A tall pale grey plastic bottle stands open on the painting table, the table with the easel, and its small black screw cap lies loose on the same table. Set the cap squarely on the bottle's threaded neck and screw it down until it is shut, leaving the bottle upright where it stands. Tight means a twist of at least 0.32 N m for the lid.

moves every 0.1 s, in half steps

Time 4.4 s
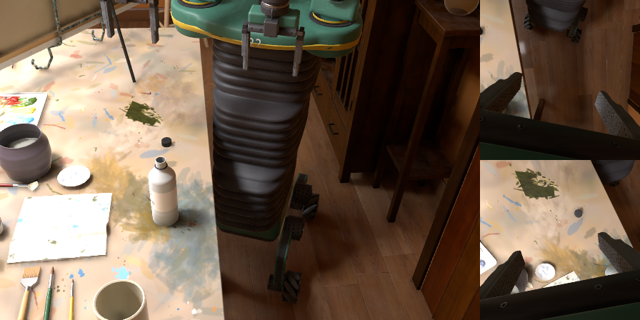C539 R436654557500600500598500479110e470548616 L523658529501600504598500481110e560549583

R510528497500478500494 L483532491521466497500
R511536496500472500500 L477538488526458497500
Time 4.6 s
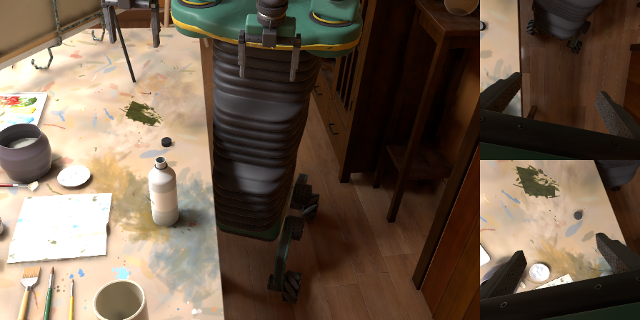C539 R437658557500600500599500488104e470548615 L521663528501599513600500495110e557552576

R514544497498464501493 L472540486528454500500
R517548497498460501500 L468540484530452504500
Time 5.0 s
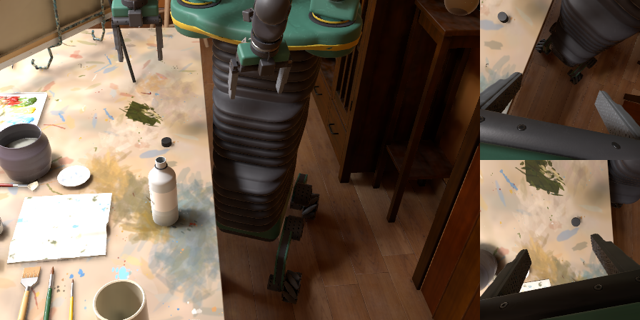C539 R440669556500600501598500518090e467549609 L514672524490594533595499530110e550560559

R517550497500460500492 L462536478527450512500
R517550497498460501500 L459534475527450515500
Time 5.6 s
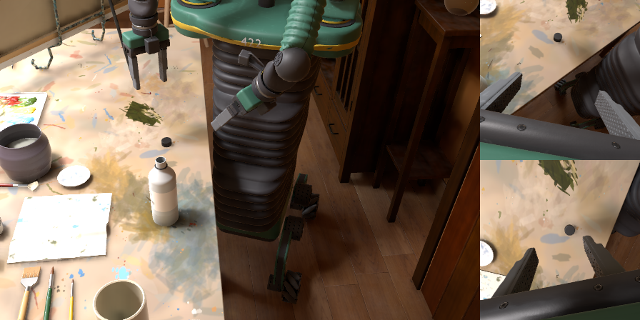C539 R445685555500600500583500556068e462553597 L501683515455578543569499573110e552576540

R516550496498460501496 L452524460517450527500
R517550497498460501500 L453524457516450528500
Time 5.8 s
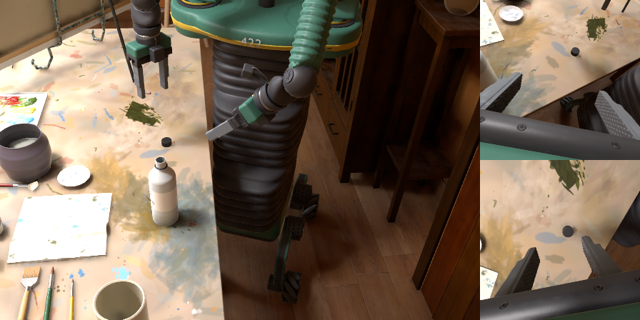C539 R447693554500600500570500571064e460555592 L494686509437569537551499586110e555581535

R518550499500460500500 L456524454511450528500
R517550497500460500500 L456522451509450529500
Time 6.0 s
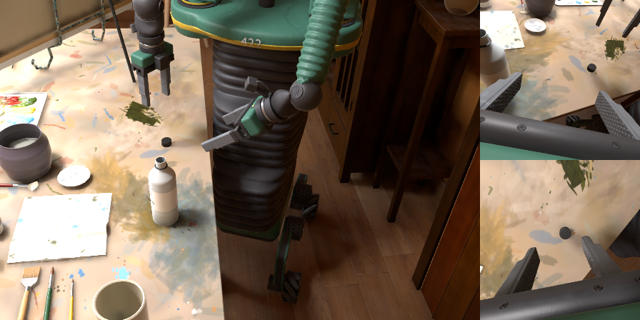C539 R448698554500600501559500581064e458558587 L489689504425560527534500594110e558586531

R516550496498460501500 L458522450508450530500
R517550497498460501500 L461522446504450532500
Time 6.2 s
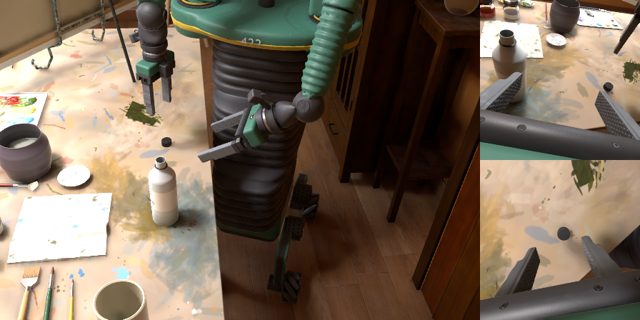C539 R450704553500600500546500589064e456562581 L485692498415551515516499599110e563591528

R515548498500462500500 L464522444502450531500
R512542498500466500500 L469522444499452531500e540570473
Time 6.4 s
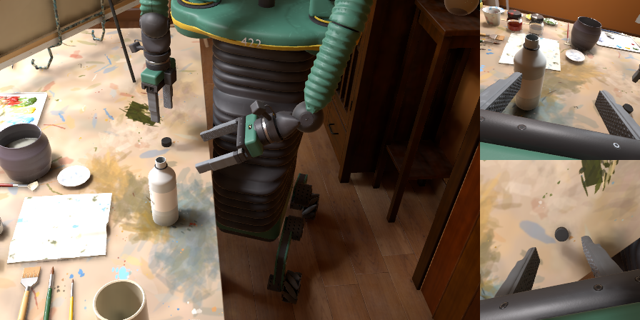C539 R452710553500600501533500594064e455565576 L481695491409540499499499600110e568598524

R510534497498470501500 L472520449497454527500
R509526500498478501500 L479516459496462521500
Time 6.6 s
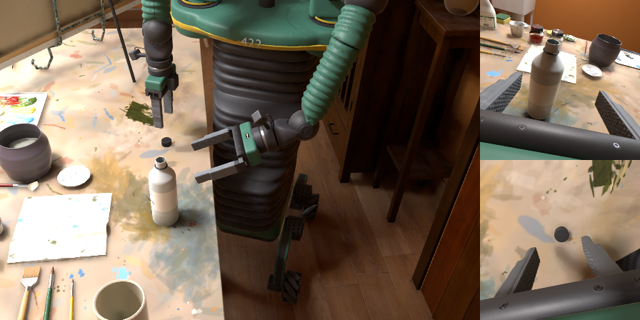C539 R453713552500600500523500597064e455569572 L478698486407532484483499598110e571606522

R507518501500484500500 L488512470494474515500
R504510503500490500500 L493504483496484509500
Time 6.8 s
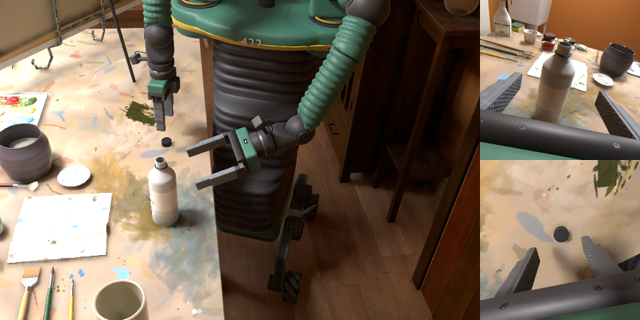C539 R453715552500600500518500598064e456570570 L477699483407527476475500597110e573612521

R501502502
L499496503
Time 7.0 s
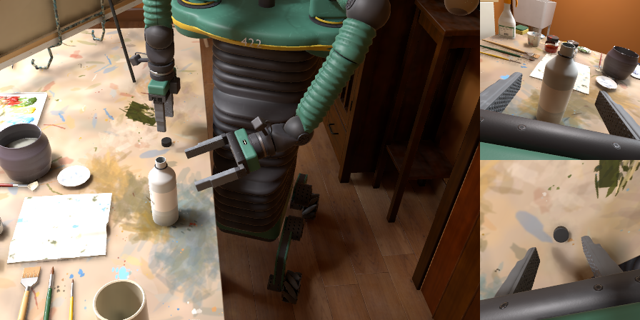C539 R453716552500600500517500599064e456571570 L477699482407526474473500596110e574613521

hold
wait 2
L499496503
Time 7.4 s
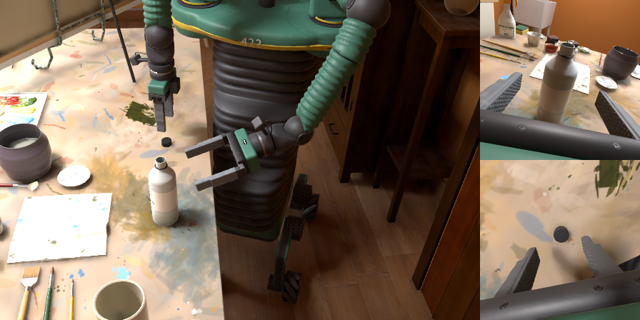C539 R453716552500600500517500599064e456571570 L477699482407526474473500596110e574613521

R499496503 L498494505
hold
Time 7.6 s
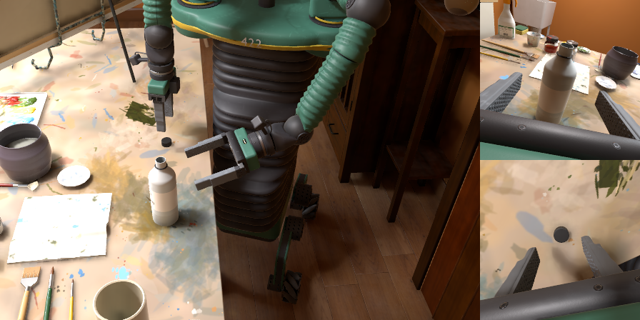C539 R453716552500600500517500599064e456571570 L477699483407526474473500596110e574613521

R502496503
L501496502
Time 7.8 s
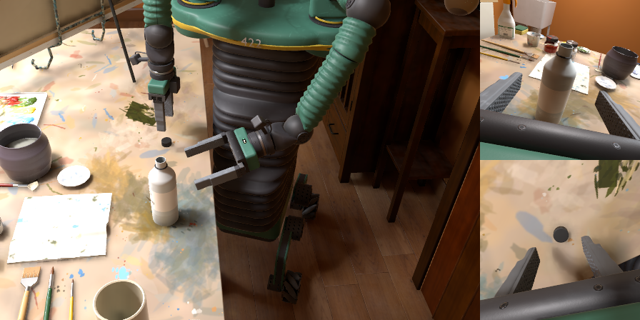C539 R453715552500600500517500599064e456571570 L477699483407526474473500596110e574613521

hold
R499500503500500500494 L498498501
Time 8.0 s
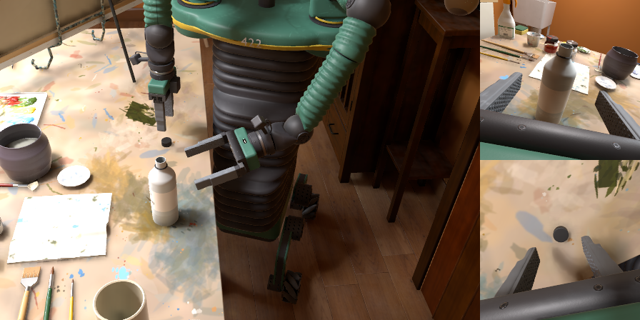C539 R453715552500600500517500599063e456571570 L477699483407526474473500596110e574613521

R499512503 L486504496
R497526504499500498494 L468512493500500500496
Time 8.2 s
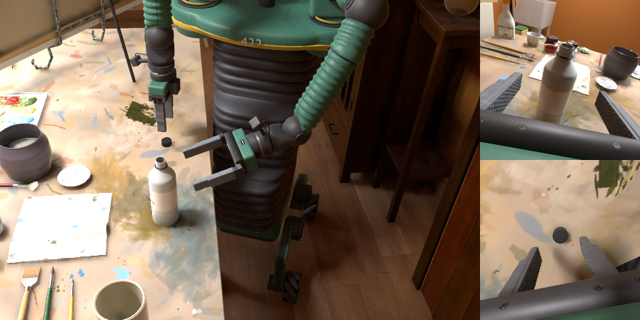C539 R453717553500600500517500599052e456572569 L475700482407526474473500596110e573613520

R497544504 L447520486
R497556504 L432522481500500500494
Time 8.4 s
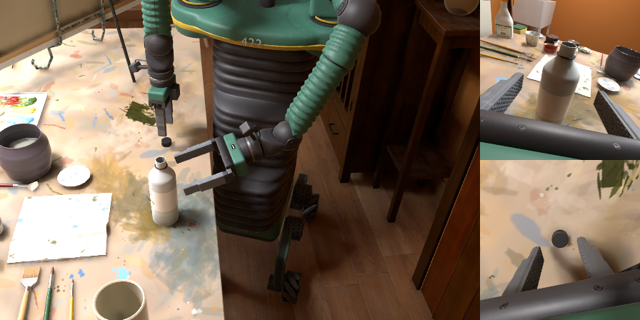C539 R453723553501600500517500599052e455576565 L468702480407526475474500596101e569617520

R500554504 L433518483
R501544502 L445512487500500500494
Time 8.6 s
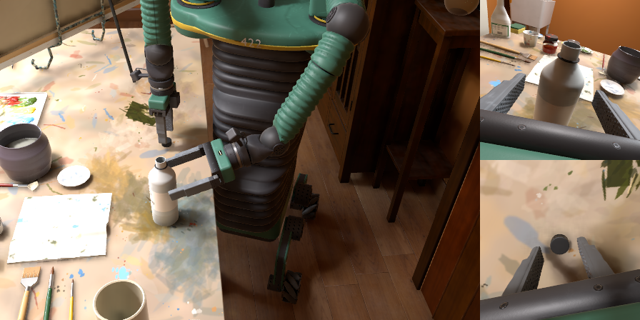C539 R453729553501600500517500599052e455581561 L461705478407526475474500597095e564621520

R501532502 L460508490
R502522503 L472504495498498501494
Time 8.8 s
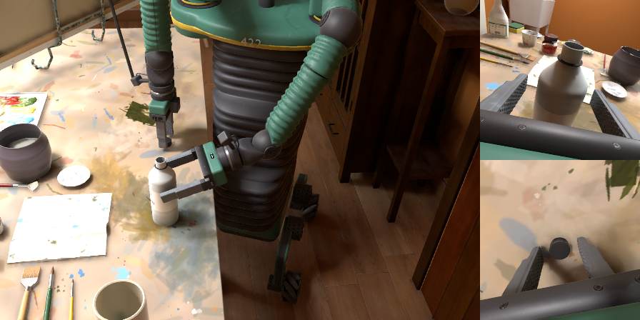C539 R453733553501600500517500599052e455585558 L457706477407526475474500597089e560624520

R501512502 L485500497
R501502502 L496498500
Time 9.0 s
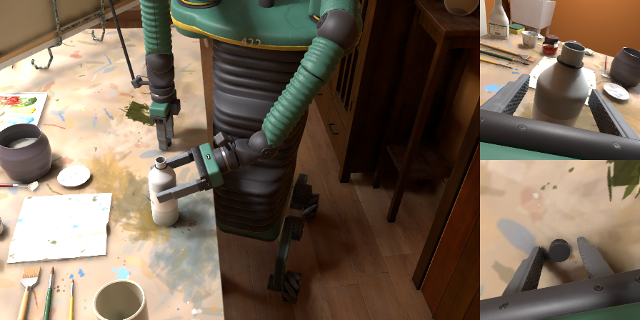C539 R453734553501600500517500599052e456587557 L456706476407525474473500596088e559626520

hold
R501496502500500500494 L502496503500500500494
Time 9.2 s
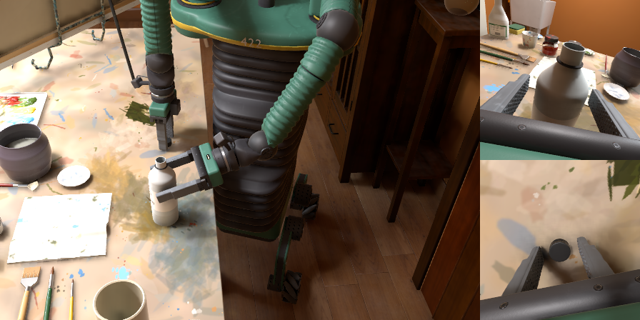C539 R453734553500600500517500599052e456587557 L456706477407525474473500596083e559626520

hold
L501496502500500500494
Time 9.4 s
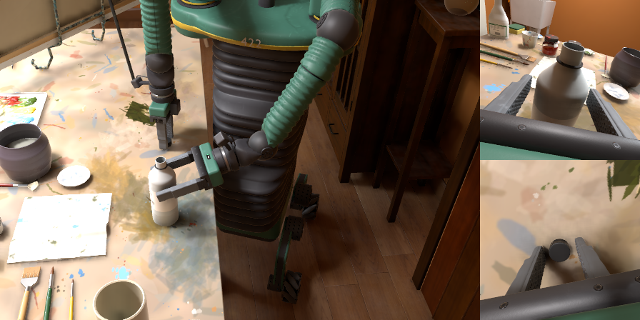C539 R453734553501600500517500599046e455587557 L456706477407525474473500596077e559626520

R501498502500500500494
L501496502500500500494
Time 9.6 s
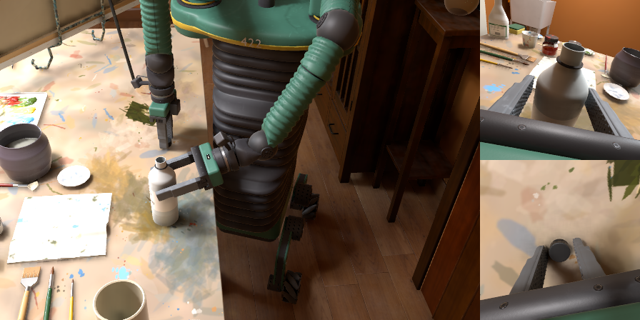C539 R453734553501600500517500599040e455587557 L456706477407525474473500596077e559626520

R501496502500500500494
L501496502500500500494
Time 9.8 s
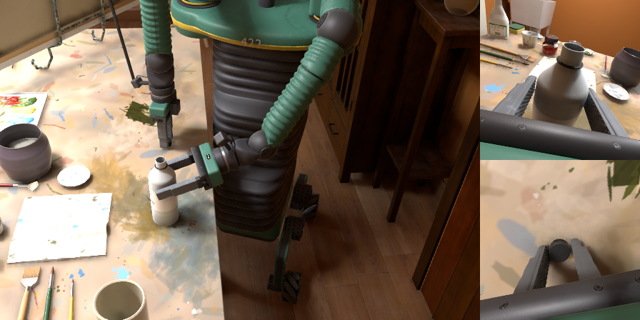C539 R453734553501600500517500599034e455587557 L456706477407526474473500596065e559626520

R501498502500500500494
L501498502500500500494
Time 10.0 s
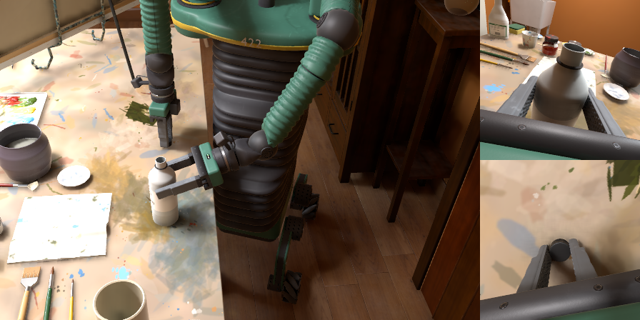C539 R453734553501600500517500599029e455587557 L456706477407526474473500596063e559625520

R501498502498500501494
L501498502500500500494
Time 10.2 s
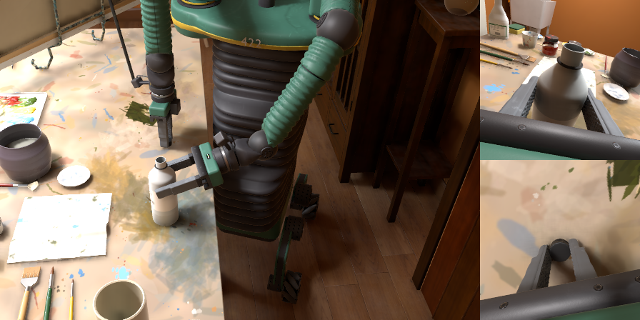C539 R453734553500600499517500599028e456587557 L456706477407525474473500596061e559626520

hold
R502496499 L501498502500500500494
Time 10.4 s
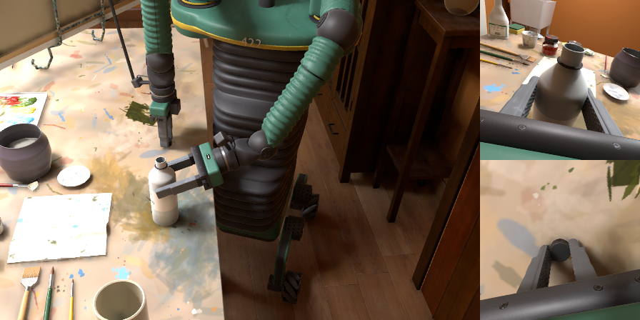C539 R453734553500600499517500599028e456587557 L456706477407525474473500596061e559626520

R502484499500494500500
R503466496500486500500
